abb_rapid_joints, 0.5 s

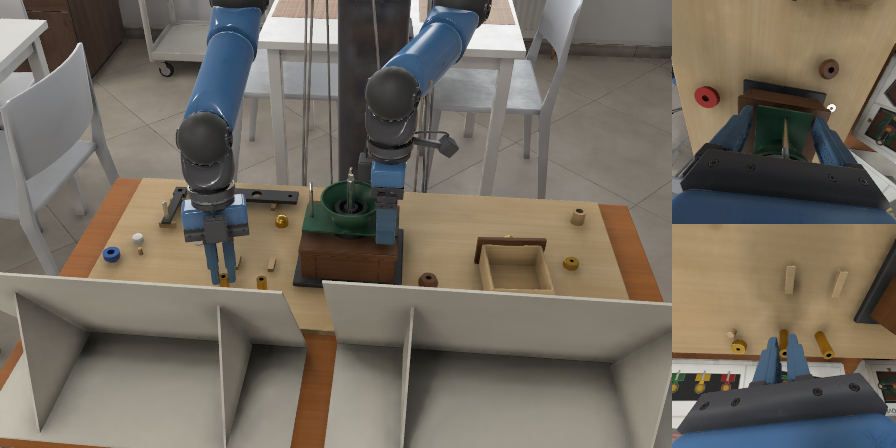R joints -1 27 53 3 -69 -15, 627 -197 58, 19 6 -98, -26 97 0, 14. L joints -20 19 74 -1 -94 -71, 527 54 105, 0 1 -100, 100 -2 0, 83. Torso joints 831. Base. Camera 1393 53 787, -78 -7 -63, -9 100 0
T_ROB_R: MoveAbsJ [-0.7,26.8,53.3,3.4,-68.8,-15.3], vmax, fine, tool0;
T_ROB_R: g_MoveTo 14.0;
T_ROB_L: MoveAbsJ [-20.2,19.5,74.2,-0.5,-93.6,-71.0], vmax, fine, tool0;
T_ROB_L: g_MoveTo 82.5;
Set_torso [830.6];
Set_base [0.0,0.0,0.0];

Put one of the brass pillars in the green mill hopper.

T_ROB_R: MoveAbsJ [-1.7,23.4,70.1,4.7,-83.8,-26.9], vmax, fine, tool0;
T_ROB_R: g_MoveTo 0.0;
T_ROB_L: MoveAbsJ [-19.8,19.4,83.2,-0.5,-102.4,-70.4], vmax, fine, tool0;
Set_base [0.1,0.1,0.0];
